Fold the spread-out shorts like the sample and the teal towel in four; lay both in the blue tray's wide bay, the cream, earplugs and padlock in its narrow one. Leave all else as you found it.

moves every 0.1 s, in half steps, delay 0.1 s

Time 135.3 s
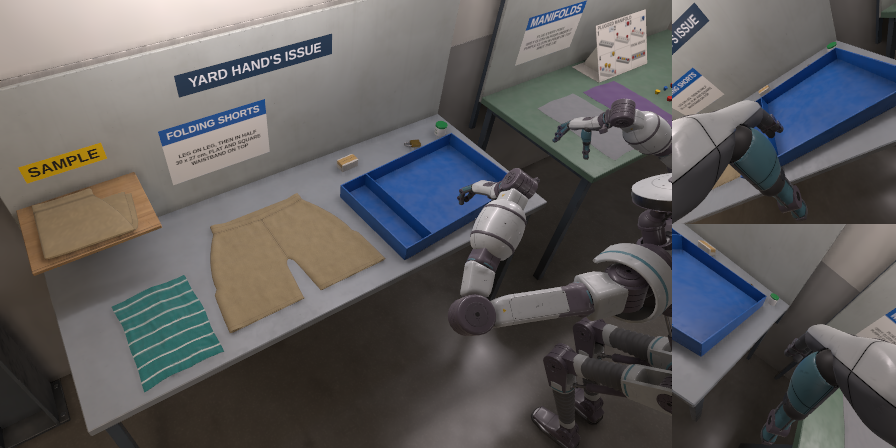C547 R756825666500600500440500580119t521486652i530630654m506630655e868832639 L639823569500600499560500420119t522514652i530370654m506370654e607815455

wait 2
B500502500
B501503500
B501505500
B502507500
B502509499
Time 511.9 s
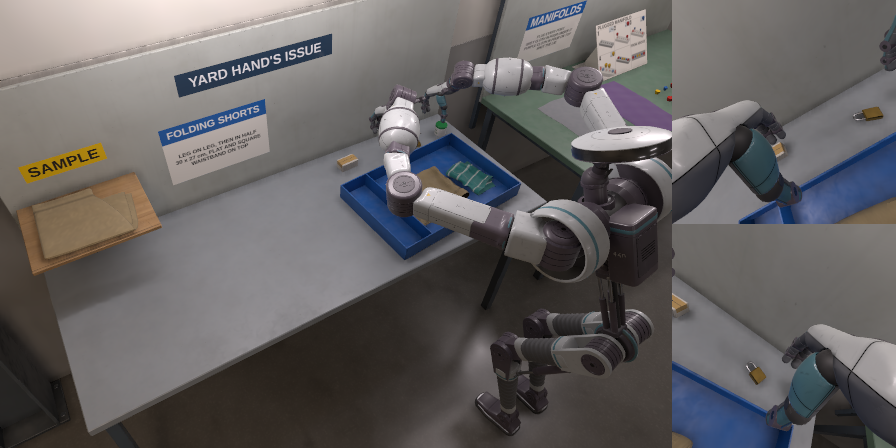C547 R622825722506600492444510582086t521505653i530611655m506611654e742757669 L563822679506599491555490417087t521495653i530388654m506388655e564783548

R517510530501500501500 L466514513501500501500
R525514542 L453518516
R527514541501498501500 L451520518m500501500
R527514541 L447520519504500502500
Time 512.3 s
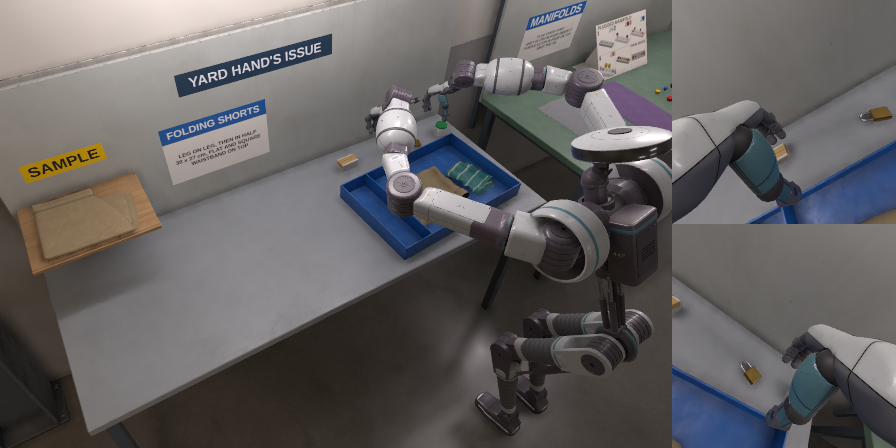C547 R625826727505600493444509582086t521505653i530611655m506611654e744759669 L558825681505600492555490417085t521495653i530389654m506389655e564783550

R529518544503498503500 L444524516
R528522545 L444526516503500503500
R529522546504498502500 L444526519503500503500
R528526545 L448530521504500504500e511506515
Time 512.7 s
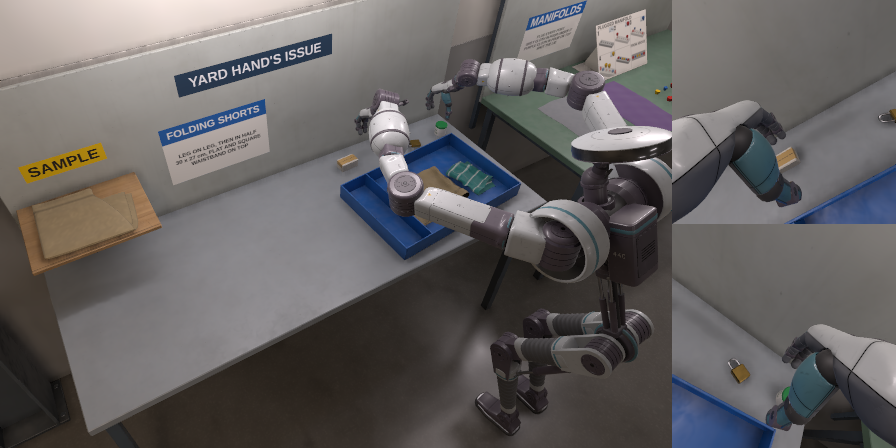C547 R630830736504600494442507581086t521505653i530611655m506611654e747762670 L547829684505600493555492417085t521495653i530389654m506389655e566786552

R527528544504498502500 L448534518506500503500e508504512
R525530539 L453536516506500503500e509508513
R524532535503498503500 L454536515e515516516
R521534532503498503500 L461538514504500504500
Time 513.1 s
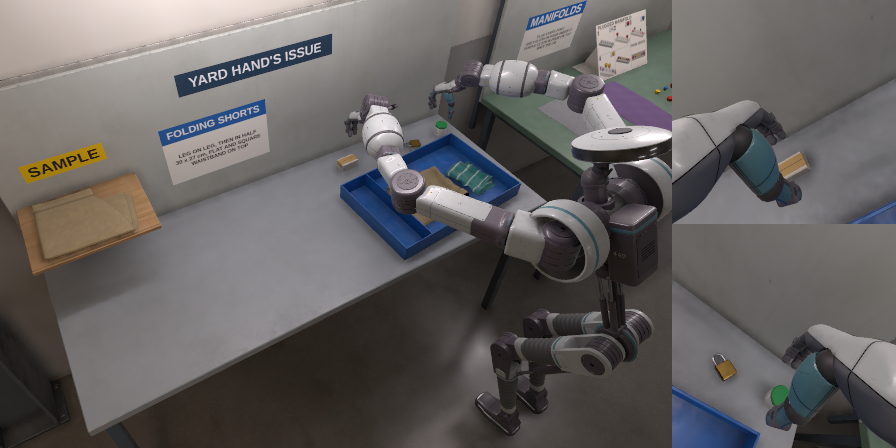C547 R635835744503600496441505581086t521505653i530611655m506611654e748766670 L537835688503600496555495417085t521495653i530389654m506389655e569787556

R516536529506498503500 L467540511504500504500
R513540523 L476542509
R509540516503500503500 L479542506503500503500
R508542514 L480546505
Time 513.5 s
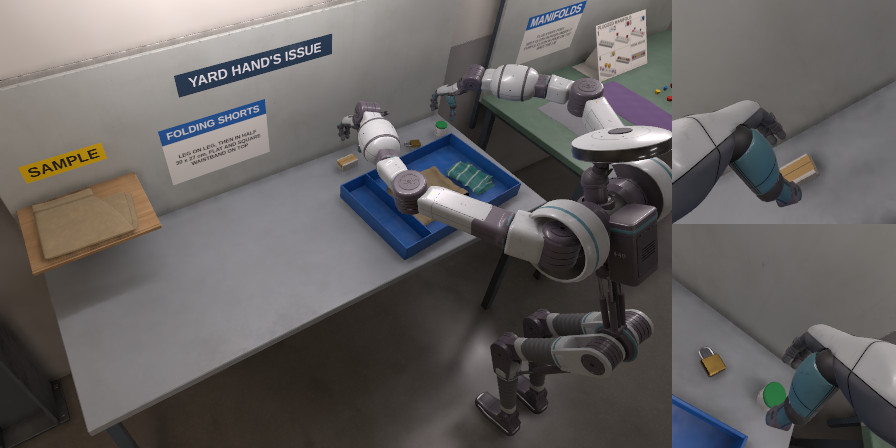C547 R639842750502600498440502580086t521505653i530611655m506611654e750770671 L530843691502600498555497416085t521495653i530389654m506389655e571791559

R507548513501500501500 L483548505504500502500
R504548510503500500500 L490546504
R503546506e499518499 L494546503
R501542501501500501500e497512500 L497540503501500501500
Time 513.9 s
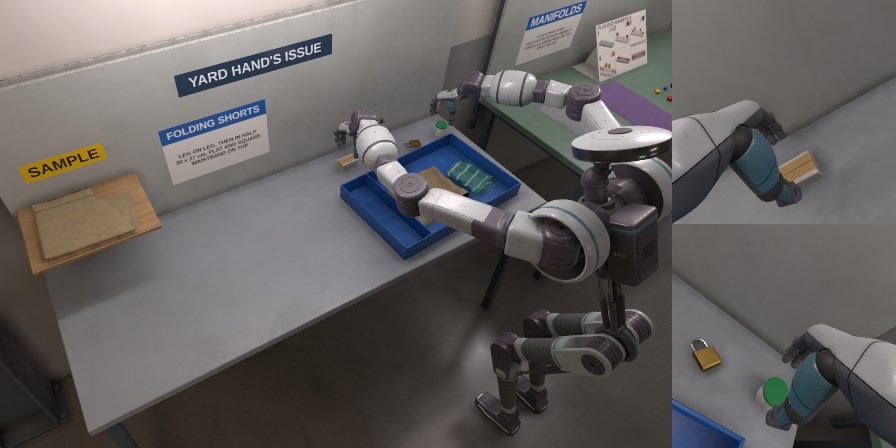C547 R640851753501600499440501580086t521505653i530611655m506611654e749775671 L527853692501600499555499416085t521495653i530389654m506389655e573795560

R501536501 L499536501
R500532500 L499534499
R500530500 L499532499
R501530499 L499530499
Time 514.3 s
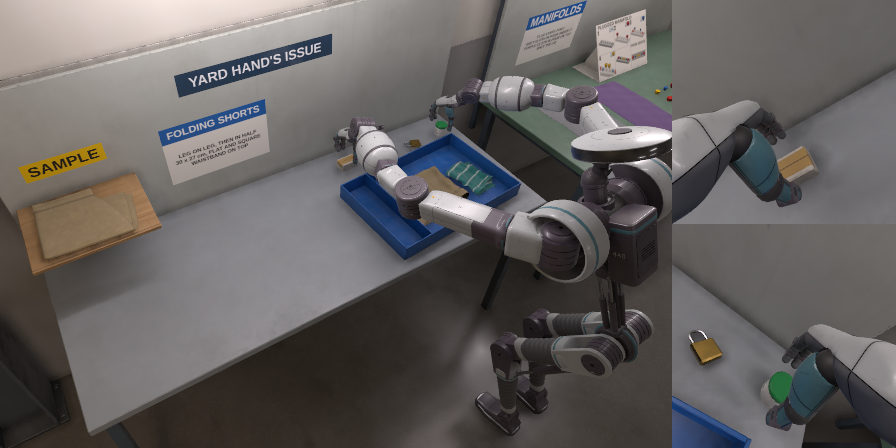C547 R640859753500600500440500580086t521505653i530611655m506611654e748778671 L526860692500600500555500416085t521495653i530389654m506389655e574799561

R500528500 L500524500e504504502
R500522500 L501522501
R500520500 L501518501
R501520499 L501520499
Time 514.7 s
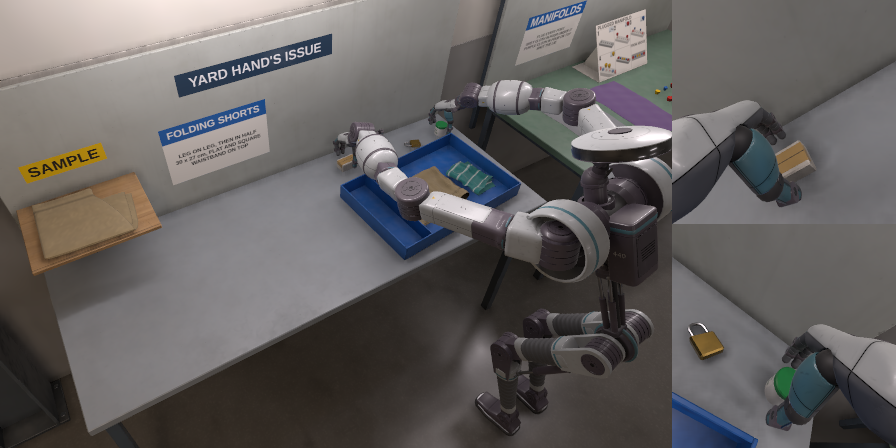C547 R640864753500600500440500580086t521505653i530611655m506611654e747781670 L526865692500600500555500416085t521495653i530389654m506389655e575801562

R500516500 L500516500
R500508500 L500510500
hold
hold
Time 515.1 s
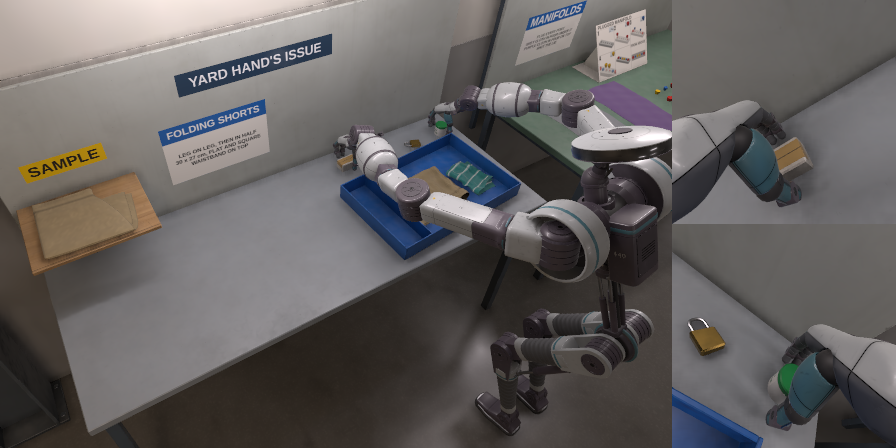C547 R640867753500600500440500580086t521505653i530611655m506611654e747782670 L526869692500600500555500416085t521495653i530389654m506389655e576802562

hold
hold
Rt500503500i500497500m500497500 Lt500496500i500504500m500503500
Rt500504500i500496500m500495500 Lt500495500i500506500m500505500
Rt500504500i500496500 Lt500495500i500506500m500505500
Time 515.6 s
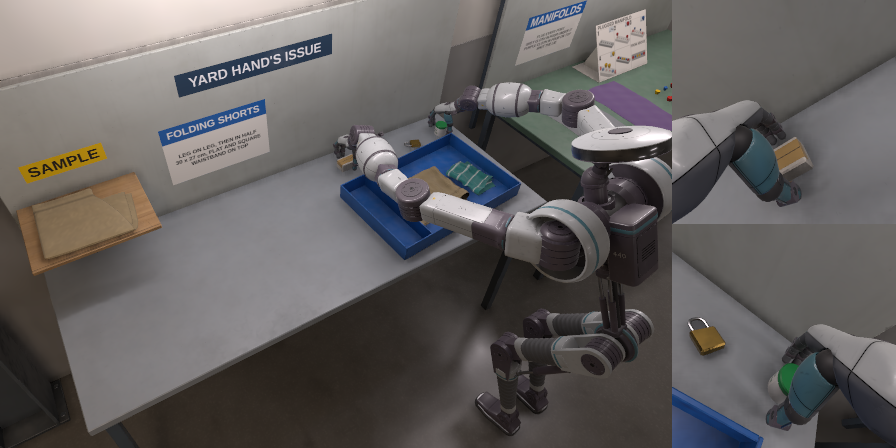C547 R640867753500600500440500580084t521506653i530610655m506610654e747782670 L526869692500600500555500416081t521493653i530391654m506391655e576802562

Rt500504500i500496500m500495500 Lt500495500i500506500m500505500
Rt500504500i500496500m500495500 Lt500495500i500506500m500505500
Ri500495500m500495500 Li500505500m500505500
Rt500503500i500495500m499495500 Lt500496500i500505500m500505500
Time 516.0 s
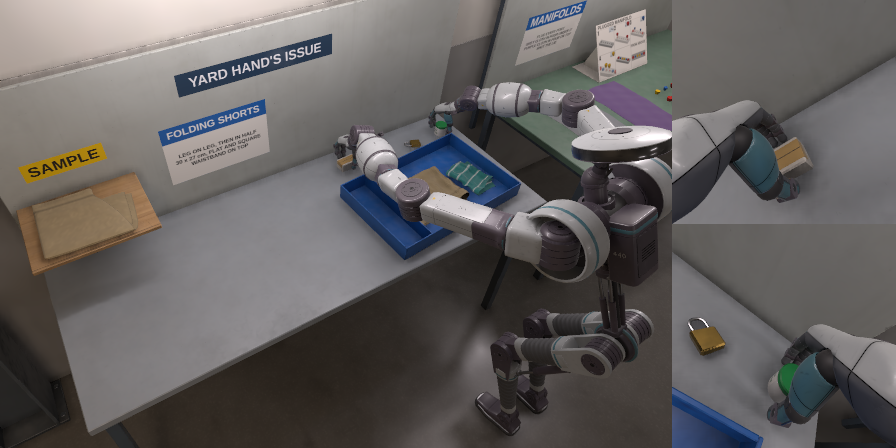C547 R640867753500600500440500580073t521511653i530605655m506604654e747782670 L526868692500600500555500416068t521487653i530399654m506397655e576802562

Rt500503500i500495500m499495500 Lt500496500i500505500m500505500
Rt500504500i500495500m500495500 Lt500496500i500505500m500505500
Rt500504500i500495500m500495500 Lt500496500i500505500m500505500
Rt500504500i500495500m500495500 Lt500496500i500505500m500505500
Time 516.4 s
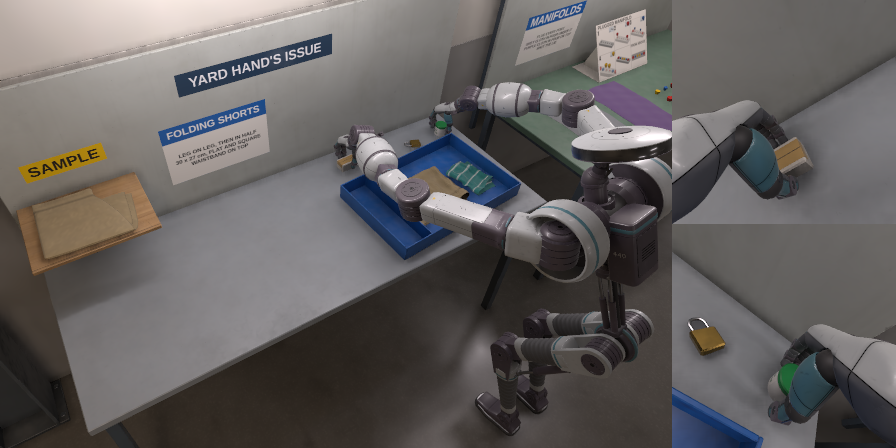C547 R640867753500600500440500580064t521514653i530599655m506598655e747782670 L526868692500600500555500416058t521483653i530405654m506403655e576802562

Rt500504500i500495500m500495500 Lt500496500i500505500m500505500
Rt500504500i500495500m500495500 Lt500496500i500504500m500505500
Rt500504500i500495500m500495500 Lt500496500i500504500m500505500
Rt500505500i500494500m500495500 Lt500501500i500501500m500505500
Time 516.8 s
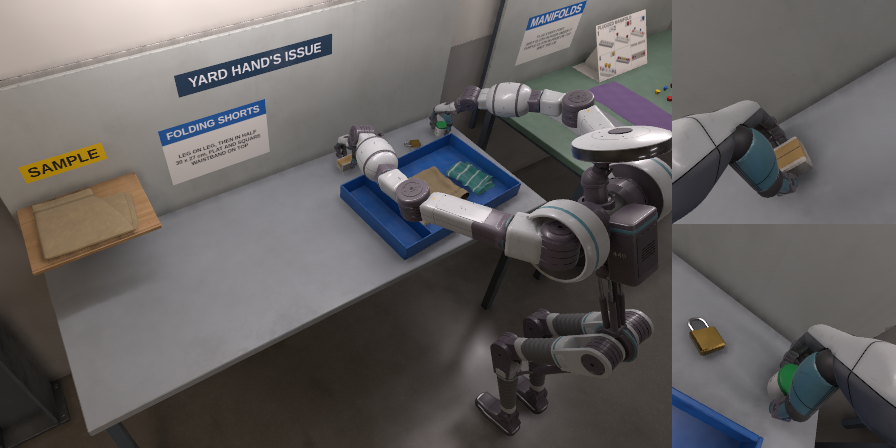C547 R640867753500600500440500580053t521519653i530593655m506592655e747782670 L526869692500600500555500416048t521479653i530410654m506409655e576802562

Rt500505500i500494500m500495500 Lt500499500m500501500
Rt500500499i500494500m500499500 Lt500495500i500502500
Ri500494500 Lt501491499i500504499m500501499
Rt500504499i500498499m500498499
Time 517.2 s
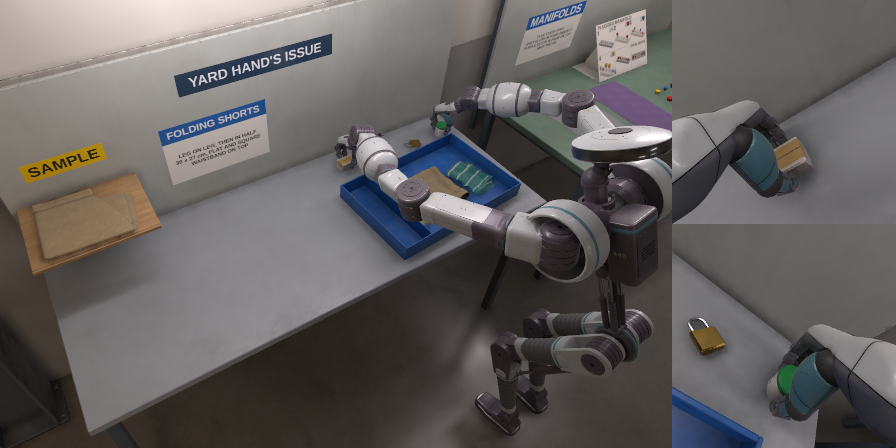C547 R640867753500600500440500580047t522520653i530586655m506589655e747782670 L526868692500600500555500416047t521478653i530411655m506410655e576802562

Rt500510499i500498499m500497499 Lt501492499i500505499m500504499
Rt501512499i500498499m500497499 Lt500493499
Rt500510499
Rt500508499i500496499
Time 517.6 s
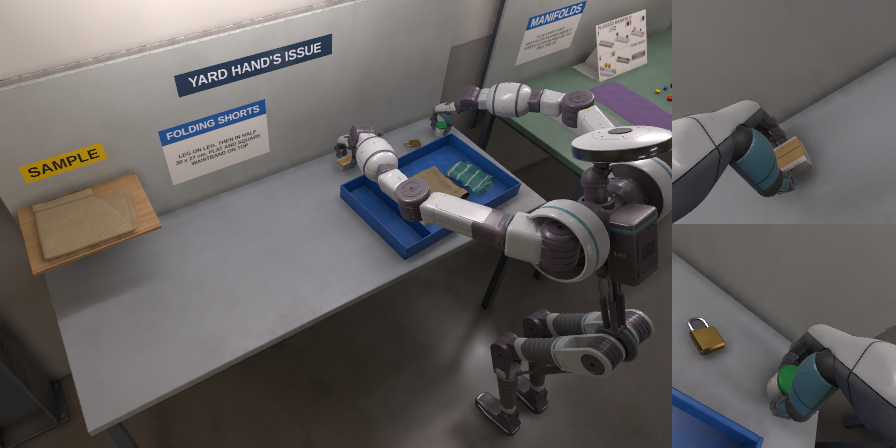C547 R640867753500600500440500580045t522522653i530586655m506589654e747782670 L526869692500600500555500416045t521477653i530411654m506411655e576802562

hold
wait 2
R500492500 L500494500
R500486500 L500486500
R500478500 L500480500
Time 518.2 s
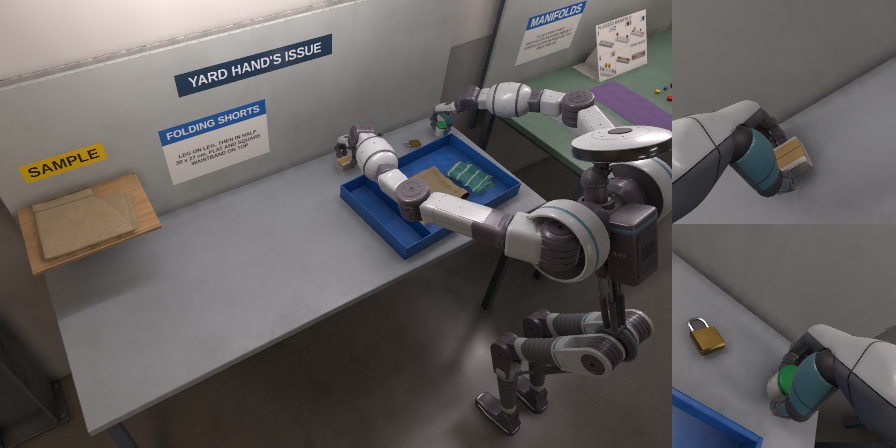C547 R640867753500600500440500580045t522522653i530586654m506589654e747782670 L526868692500600500555500416045t521477653i530411654m506411655e576802562

R500478500 L501478499
R500476500 L501478499
R500476500 L500474500
R500472500 L500472500
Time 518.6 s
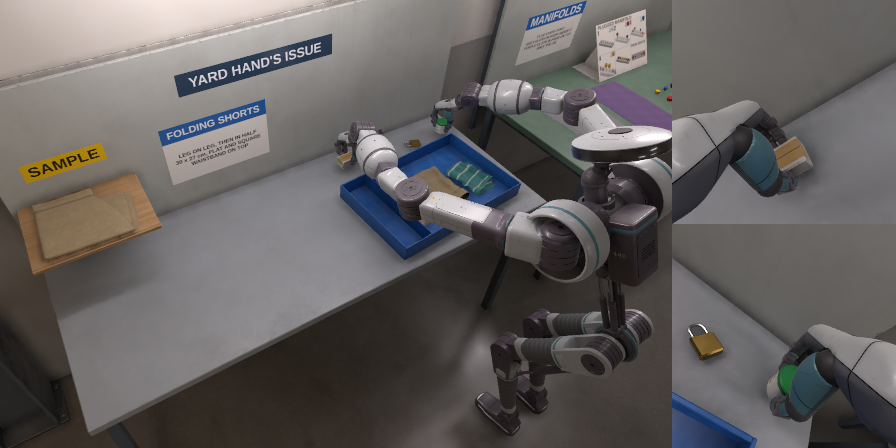C547 R640862753500600500440500580045t522522653i530586654m506589654e748780670 L526864692500600500555500416045t521477653i530411654m506411655e575801561

R500468500 L500468500
R500464497 L499466499
R499460496 L497460494
R499454493 L498452491e484474485
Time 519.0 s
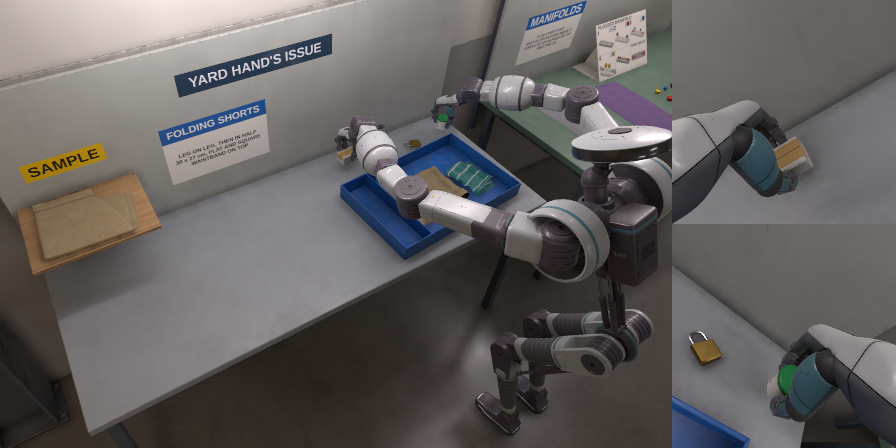C547 R640856753500600500440500580045t522522653i530586654m506589654e749777671 L526857692500600500555500416045t521477653i530411654m506411655e574798561

R498448491 L496446487
R496444487 L497442481
R495444483 L495440477
R495448480 L494446473
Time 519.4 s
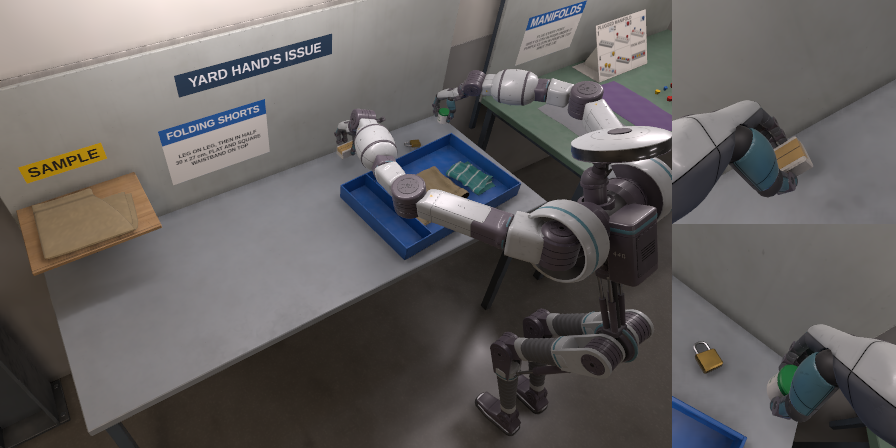C547 R640846751500600500440500580045t522522653i530586654m506589654e751773671 L525847689500600500555500416045t521477653i530411654m506411655e570793557

R494456479 L491452473
R491470476 L488466470
R486478473e501480499 L490476468
R480486467e494482500 L486486461
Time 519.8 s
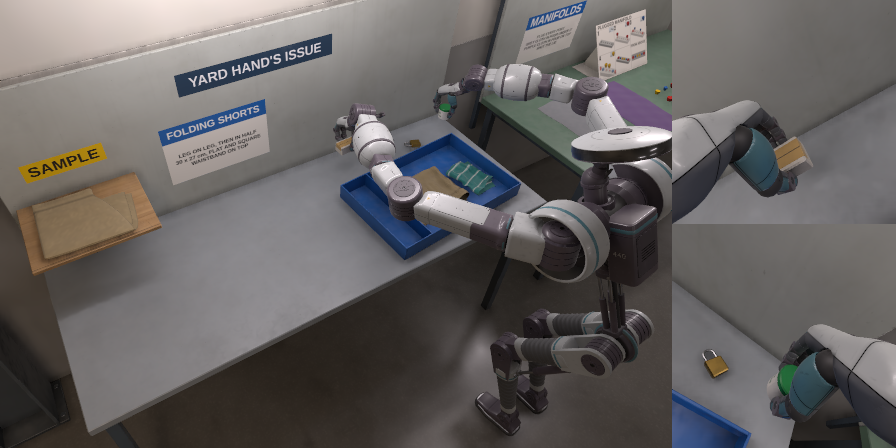C547 R638838747500600500440500580045t522522653i530586654m506589654e753769670 L524838683500600500555500416045t521477653i530411654m506411655e566790551

R473486459e492484500 L479486454
R464486449e490486498 L472486447
R458488443e483488499 L469486439
R452490436e479482498 L466486433500498500500
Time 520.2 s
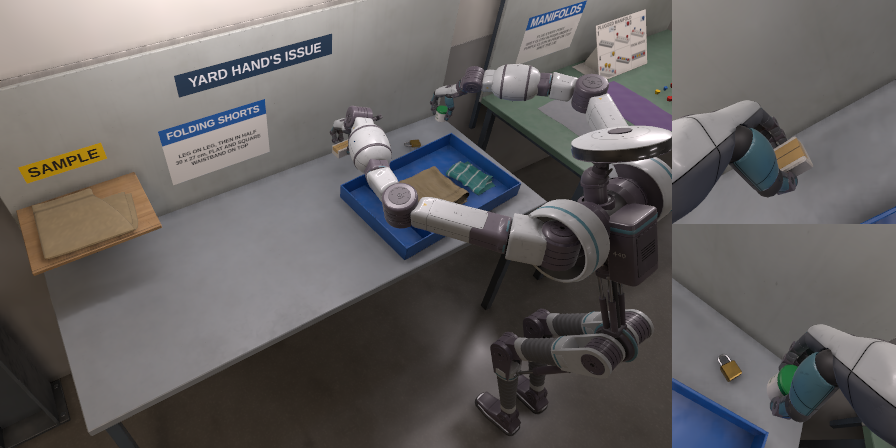C547 R632836738500600500440500580045t522522653i530586654m506589654e752765670 L520835674500600500555500416045t521477653i530411654m506411655e561789542

R448492431e473484497 L462486429e470492435
R442490425 L458488425e473494430
R437490422 L457486420e475494428
R434492417 L455492416e476498427
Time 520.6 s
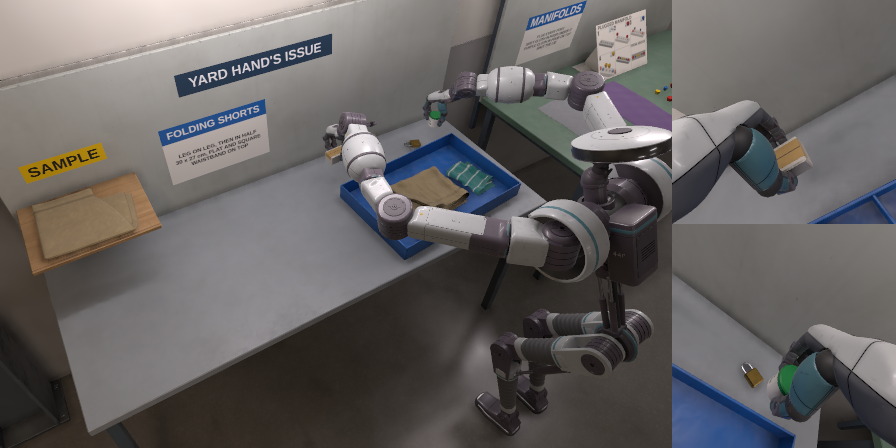C547 R622834724500600500440500580045t522522653i530586654m506589654e747762670 L512833660499600500556501417045t521477653i530411654m506411655e555788529

R430494415 L452490416e479496427
R430492415500502500500 L451492414e482496427
R430494415 L451492414
R431496414 L454494415
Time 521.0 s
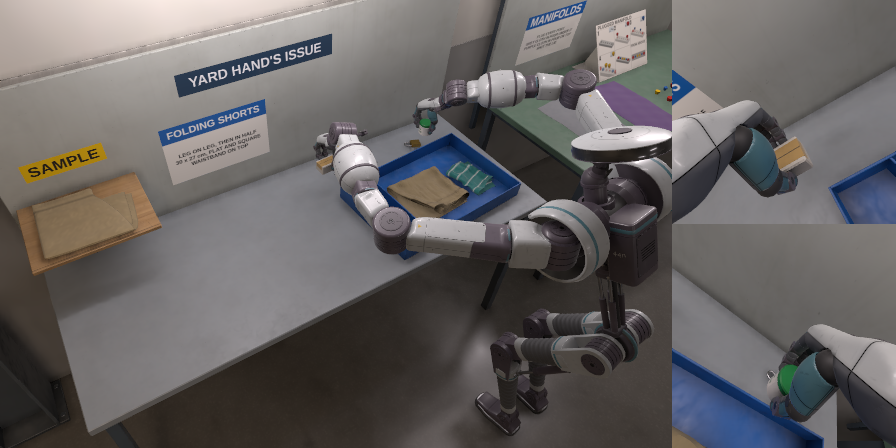C547 R608833707500600500441500581045t522522653i530586654m506589654e738760669 L503831643500600500556500417045t521477653i530411654m506411655e551788514

R433496418 L454496417499498499500
R437496422 L458496422
R439498425 L461496425
R442500425 L465498429e495492442
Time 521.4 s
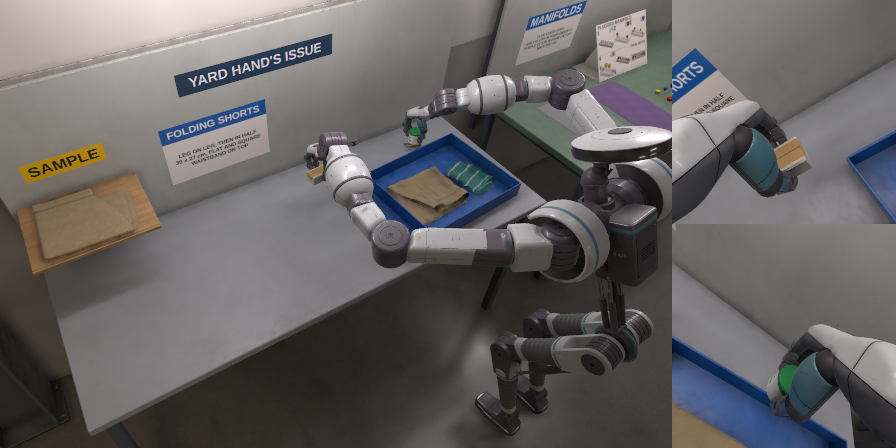C547 R595832691500600500441500581045t522522653i530586654m506589654e726759666 L494830627500600500556500417045t521477653i530411654m506411655e549788500

R442500425 L467498435
R441500424 L470500438500498500500
R439502423e433490475 L471498439
R439502423e430490472 L471500437
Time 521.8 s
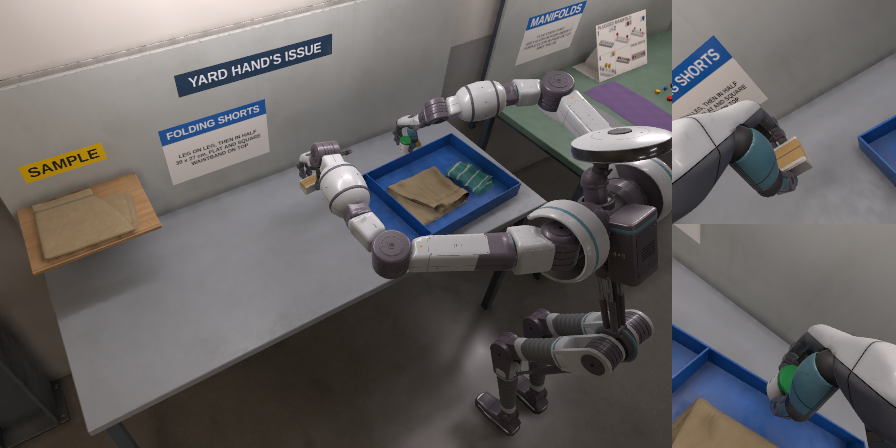C547 R583833676500600500441500581045t522522653i530586654m506589654e714758663 L488830613500600500557500418045t521477653i530411654m506411655e548787490

R439502423500502500500 L470498435
R439504423 L471504437
R441504424t500508500m501496499 L471500439
R442504428 L473500441
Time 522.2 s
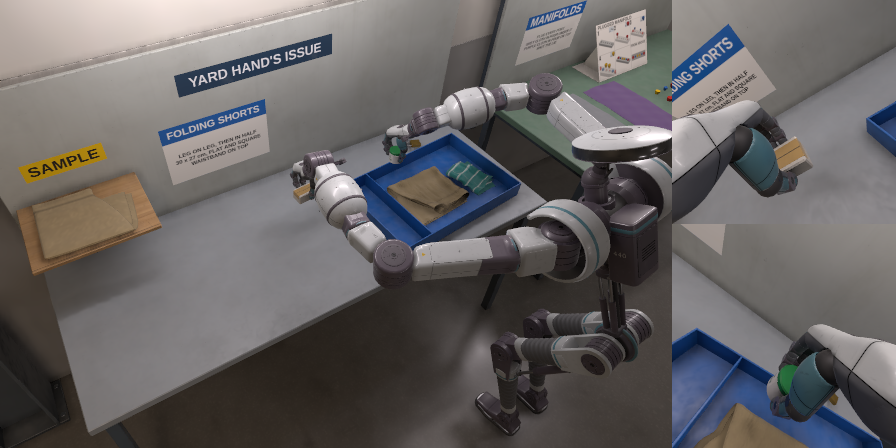C547 R571833661500600500442500581045t522522653i530586654m506589654e701757657 L482830601500600500557500418045t521477653i530411654m506411655e549787480

R446506430 L477500442
R449508433501500501500 L478500447
R452506439 L481498453
R454508444 L482498460
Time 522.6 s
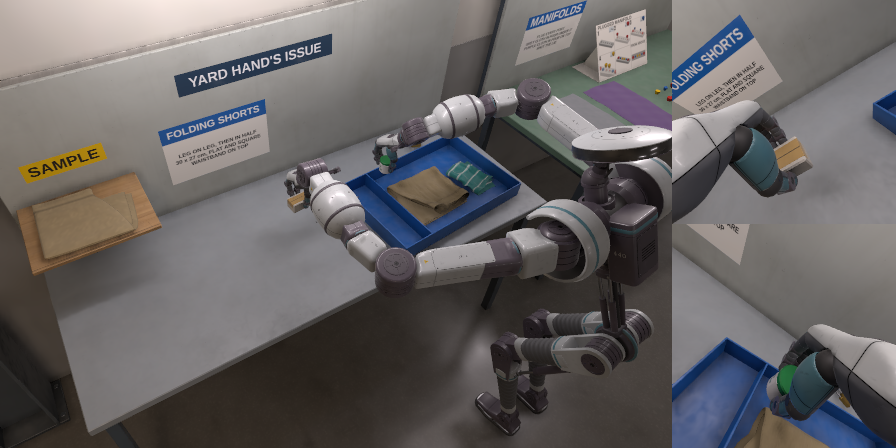C547 R560835647500600500442500581046t522522654i530586654m506589654e689759650 L477830590500600500557500418045t521477653i530411654m506411655e550787472

R458506449 L484500465
R464508457500502500500 L487500471500498500500
R468508462 L491500478
R472510469 L495498488
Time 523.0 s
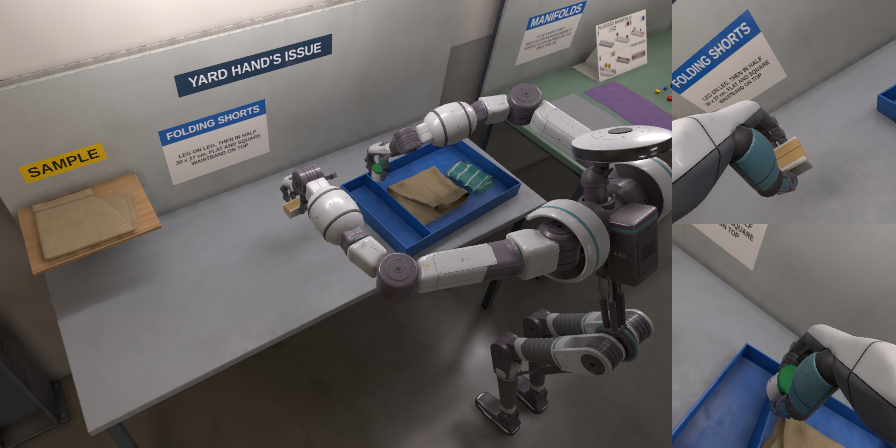C547 R552836638500600500443500582046t522522654i530586654m506589654e679760643 L475830583500600500557500418045t521477653i530411654m506411655e550786467

R476510474e472524482 L497500494
R480516481e482542489 Le500492494
R481524479e485556492
R482528484e483560491
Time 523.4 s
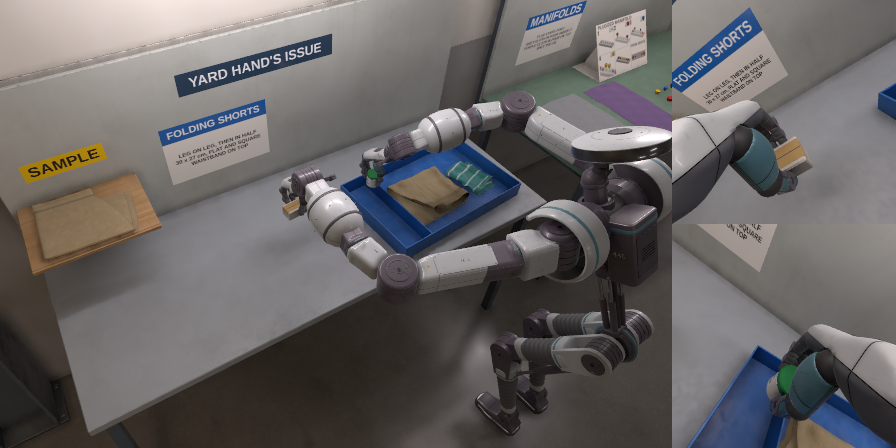C547 R547839632500600500443500582046t522522654i530586654m506589654e674765639 L474830582500600500557500418045t521477653i530411654m506411655e550786466

R486534485e488566492
R489538488e490568493
R492536491e495564494
R496532496e499552496
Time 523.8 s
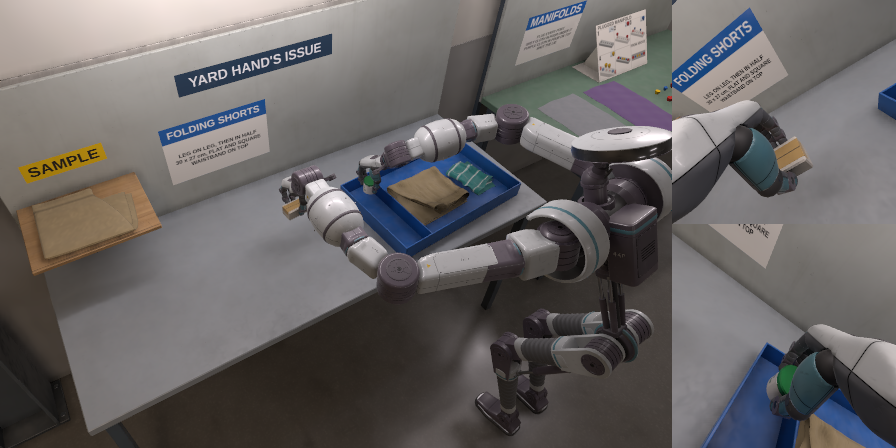C547 R544846630500600500443500582046t522522654i530586654m506589654e671778638 L474830582500600500557500418045t521477653i530411654m506411655e550785466

R500534497e500544497
R500528500e500530497 Lt499492499
R500530500
R500528500
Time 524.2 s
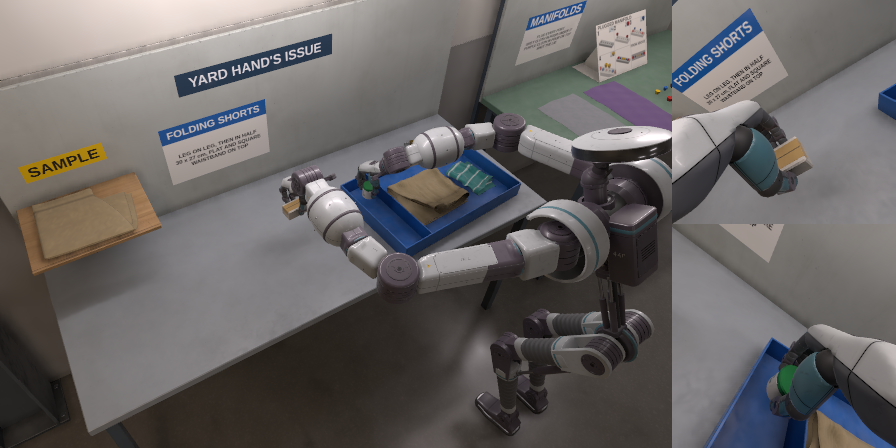C547 R544852629500600500443500582046t522522654i530586654m506589654e671787637 L474830582500600500557500418045t521477653i530411654m506411655e550785466

R500528500
R500526500t501508499m500496499
R500524500
R500524500
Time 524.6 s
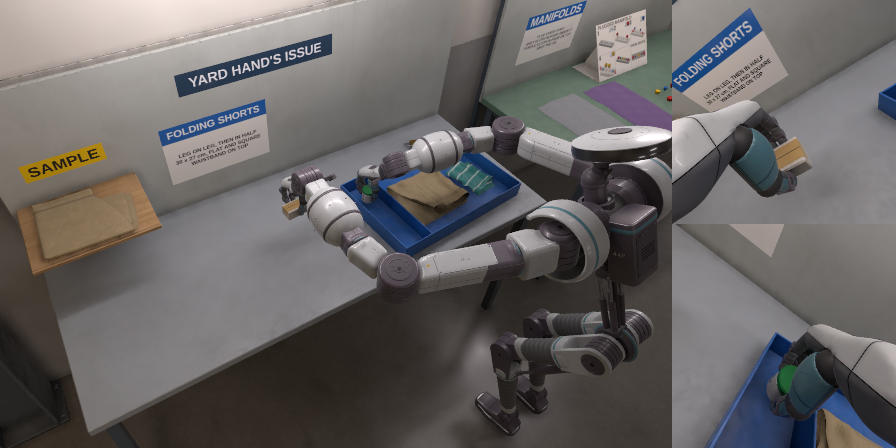C547 R544858629500600500443500582046t522522654i530586654m506589654e671790636 L474830582500600500557500418045t520477653i530411654m506411655e550785466

R500522500
R500514500
hold
hold
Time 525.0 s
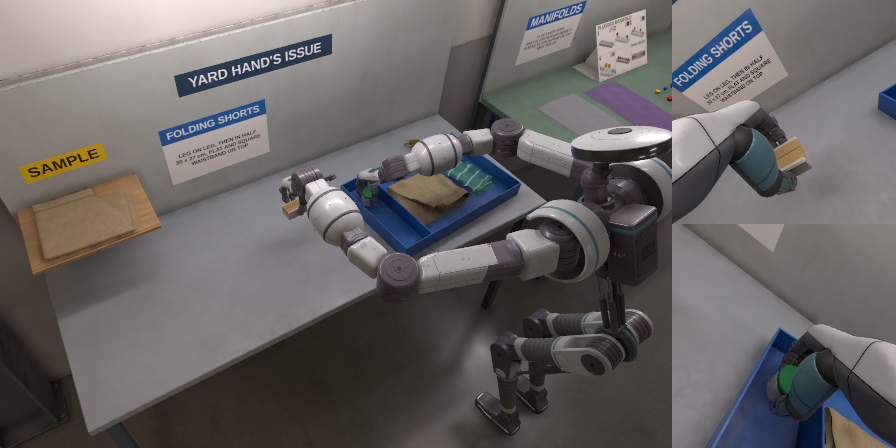C547 R544862629500600500443500582045t522522654i530586654m506589654e671792636 L474830582500600500557500418045t520477653i530411654m506411655e550785466

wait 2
R500500500
R500504500
R500508500
R501508499
R501508501
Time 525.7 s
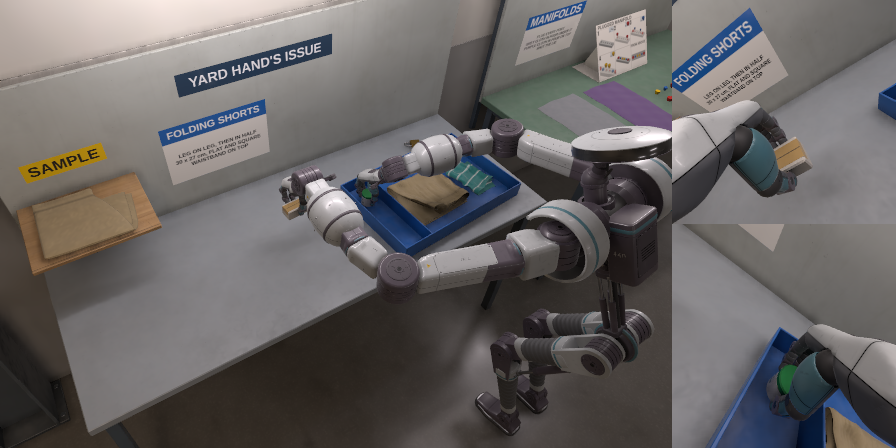C547 R544863630500600500443500582045t522522654i530586654m506589654e671792636 L474830582500600500557500418045t520477653i530411654m506411655e550785466

R501508501
R500510500 Lt501492499
R499510499
R500510500
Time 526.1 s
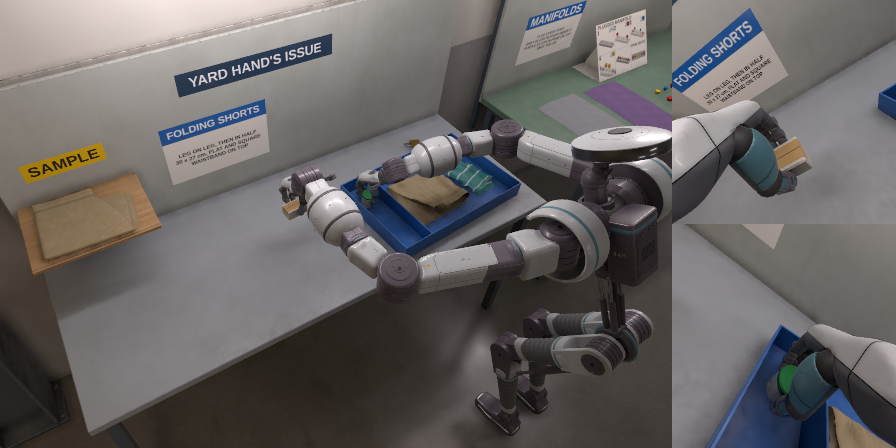C547 R544865630500600500443500582045t522522654i530586654m506589654e671793636 L474830582500600500557500418045t520477653i530411654m506411655e550785466

R501508501
R503508500
R501508499
R500498500
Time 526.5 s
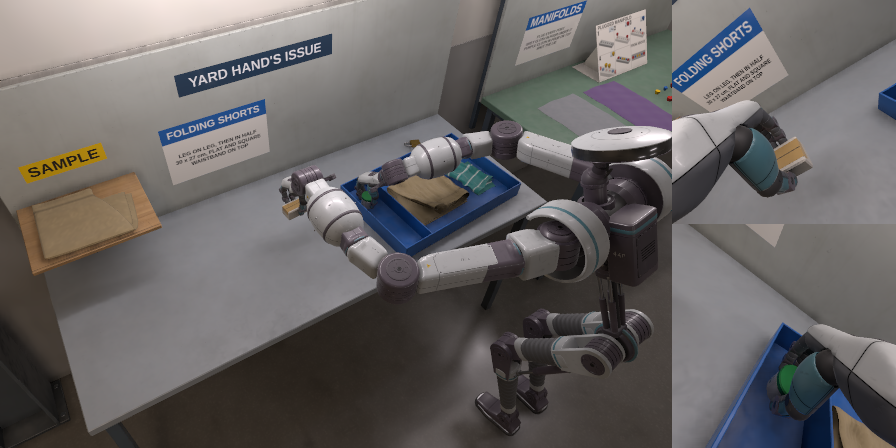C547 R544866630500600500443500582045t522522654i530586654m506589654e671794635 L474830582500600500557500418045t521477653i530411654m506411655e550785466

R500498500
hold
hold
hold
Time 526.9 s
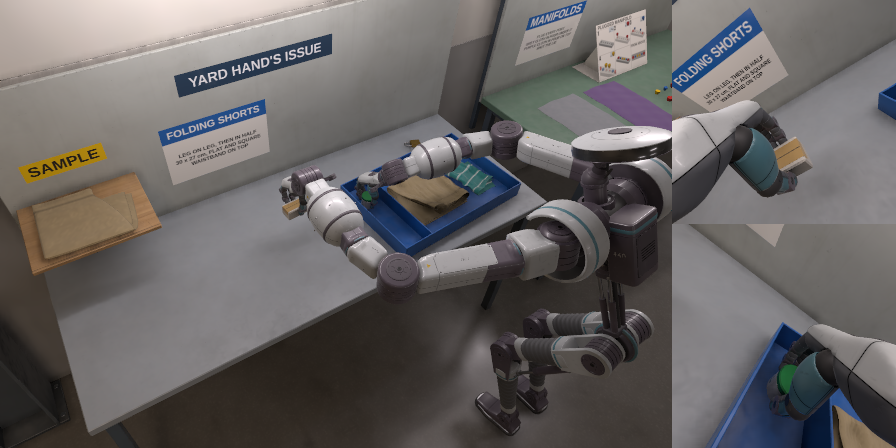C547 R544866630500600500443500582045t522522654i530587654m506589654e671794635 L474830582500600500557500418045t521477653i530411654m506411655e550785466

hold
Rt500507499
Rt500503500i500498500m500498500
Rt501500500i500501500m500501500
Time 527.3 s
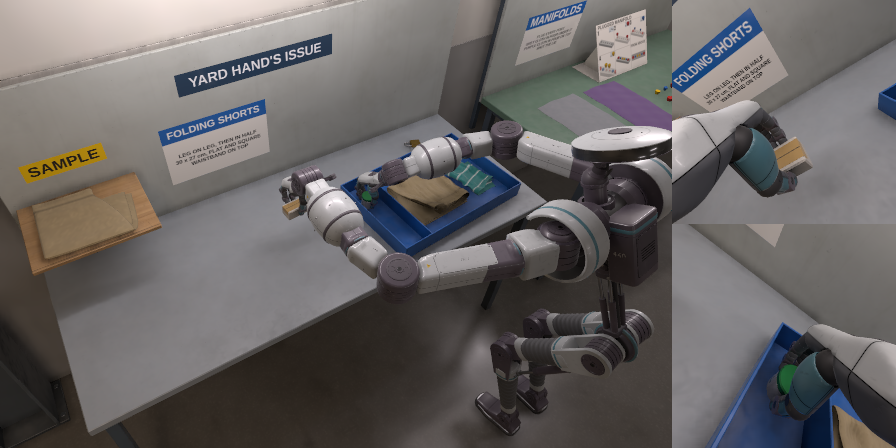C547 R544866630500600500443500582046t522522654i530586654m506589654e671794635 L474830582500600500557500418045t521477653i530411654m506411655e550785466

Rt500499500
Ri500501500m500501500
Rt500499500i500501500m500501500
Rt500498500i500502500m500502500
Rt500495500i500506500m500506500
Rt499493500i500511500m500509500
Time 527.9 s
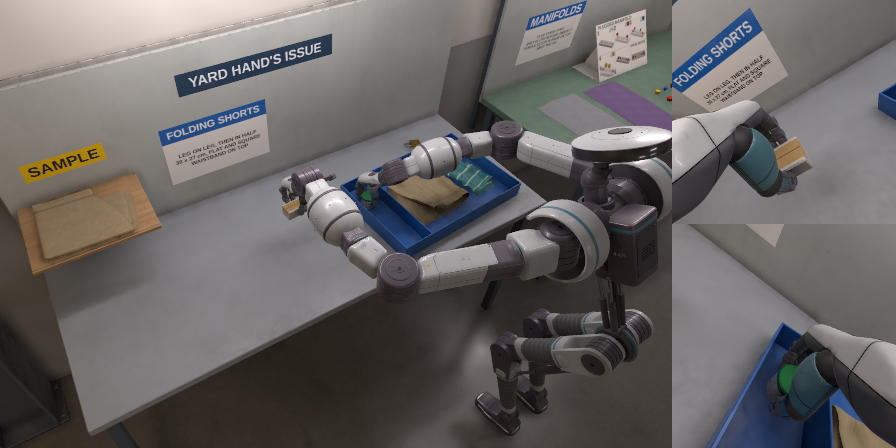C547 R544866630500600500443500582050t523520654i530589655m506591655e671794635 L474830582500600500557500418045t521477653i530411654m506411655e550785466

Rt499491500i500513500m500511500
Rt499495500
Rt500498500
Rt500501500
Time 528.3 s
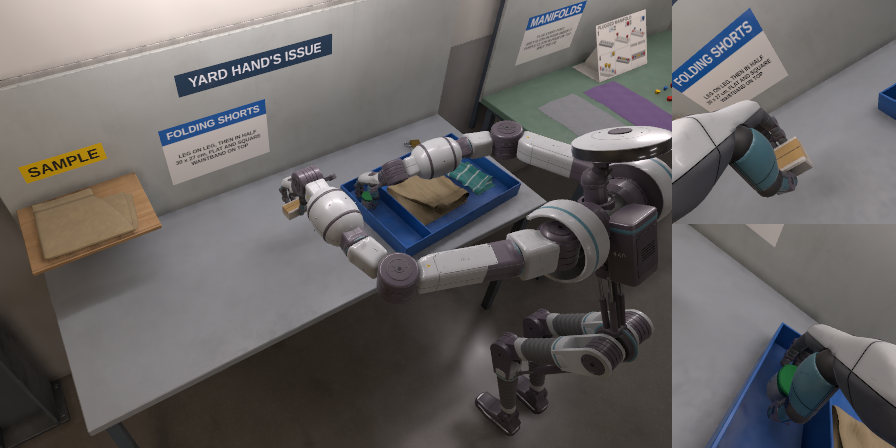C547 R544866630500600500443500582070t522511654i530602655m506602655e671794635 L474830582500600500557500418045t521477653i530411654m506411655e550785466

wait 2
R500492500
R500484500
R500476500
R500474500
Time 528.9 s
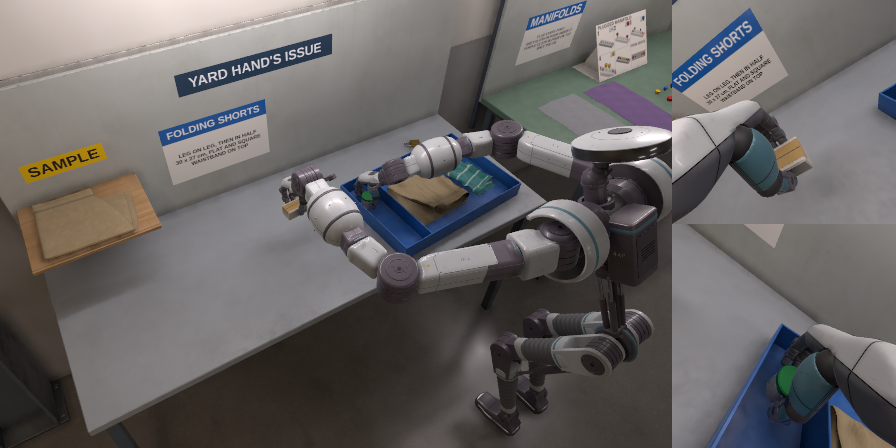C547 R544865630500600500443500582071t522512654i530603655m506603655e671793636 L474830582500600500557500418045t521477653i530411654m506411655e550785466

R500472500 Lt502492499
R500472500
R500472500
R500470500
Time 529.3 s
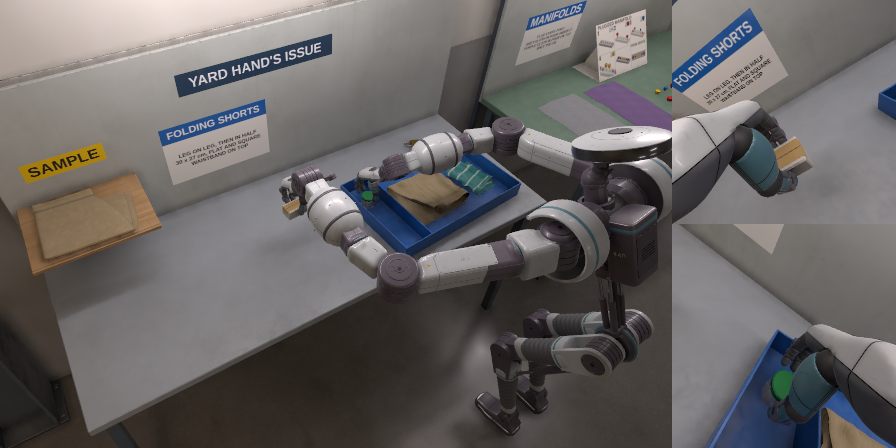C547 R544859630500600500443500582071t522512654i530603655m506603655e671790636 L474830582500600500557500418045t522477653i530411654m506411655e550785466

R500466500
R500464500
R501458501
R504456504
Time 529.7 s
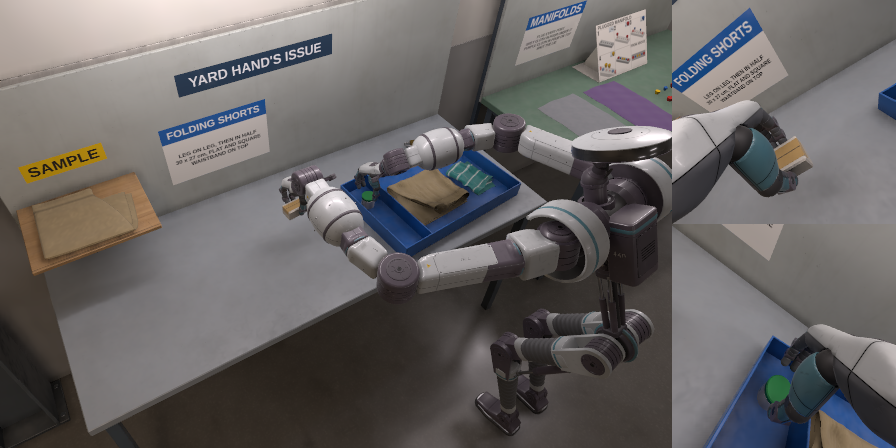C547 R544853630500600500443500582071t522512654i530603655m506603655e671787637 L474830582500600500557500418045t522477653i530411654m506411655e550785466

R507452507
R509454510
R511460512
R511470515499502499500 Lt499492499
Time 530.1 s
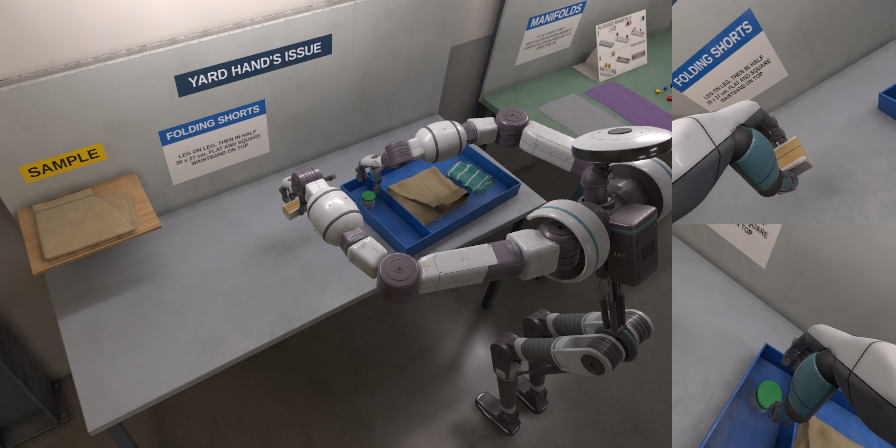C547 R545844631500600500442500582071t522512654i530603655m506603655e672782639 L474830582500600500557500418045t522477653i530411654m506411655e550785466

R515482519499504499500
R519492523500506500500 L501500501
R526496534500506500500 L510500502
R529496541500506500500 L520500504
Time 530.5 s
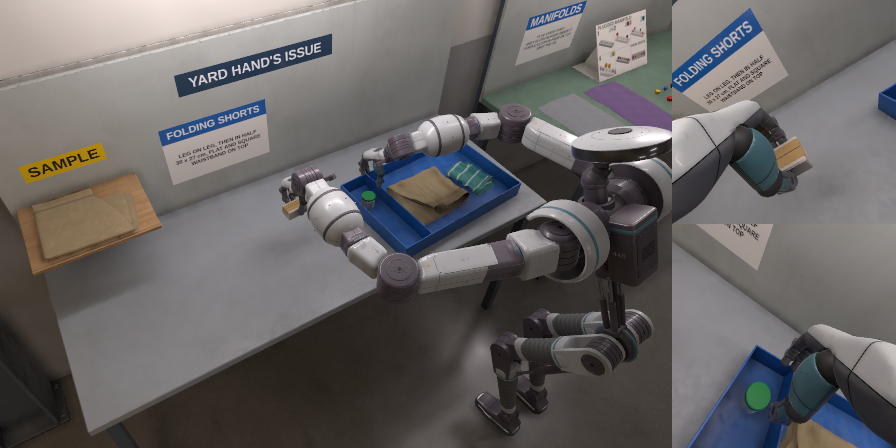C547 R548839634500600500444500583071t522512654i530603655m506603655e675779641 L474830582500600500557500418045t521477653i530411654m506411655e550785466

R536494551500508500500 L532500506
R540496555500508500500t500501500 L545500510
R545496564500508500500e544504533 L558502512
R547496568500508500500 L569502516
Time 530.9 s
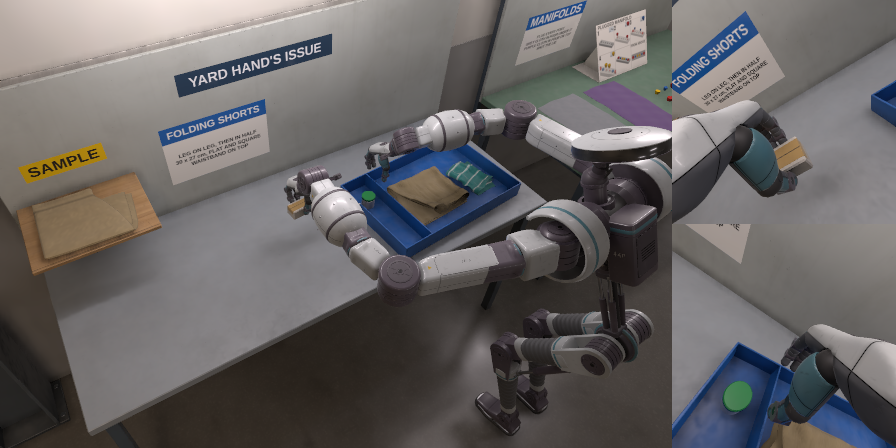C547 R555838644500600500449500586070t522512654i530603655m506603655e682778647 L480830583500600500558500418045t521477653i530411654m506411655e551785463

R551498573500508500500 L576504517
R552496577501508499500i500499500m500499500 L581502517
R553498579501508499500 L588504519
R552498577500508500500 L590504521e503494486
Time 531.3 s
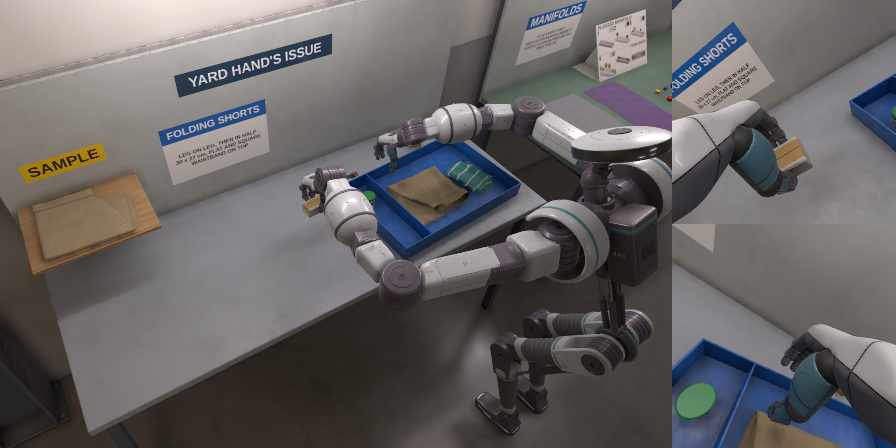C547 R565838658500600500453500589070t522513654i530603655m506603655e692779653 L494831586500600500558500418045t521477653i530411654m506411655e552785459

R549498577500508500500 L590504521e502494493
R548498576500508500500 L587504521e502496493
R545500573500508500500 L584508520499502499500
R544502571500508500500 L577508519
